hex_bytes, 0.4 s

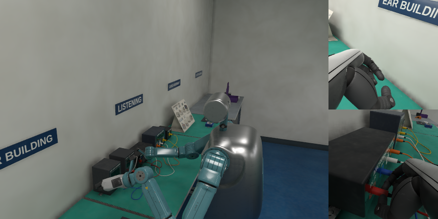R -149 856 1631, -50 83 24, 42 -1 91, 1, tips 15 35 105, 18 57 107, 7 45 63. L -265 619 967, -52 54 66, 79 0 62, 7, tips 17 -31 106, 18 -63 108, 6 -44 74. Base. Camera 1710, 0 26 97, 100 -1 0

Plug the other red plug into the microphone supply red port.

7E08027EC800800800FFC7FA7EF8107F980E813800800800800800800800800800EC6800800800800800800800800800800800800
